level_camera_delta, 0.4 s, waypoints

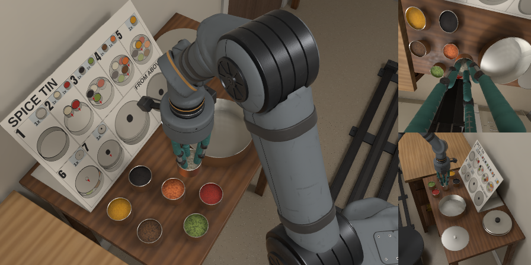R -18 792 434, 0 100 -1, -36 1 93, 31. Camera 914, 0 85 53, 100 0 0

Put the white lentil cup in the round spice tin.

R513502595501500500499
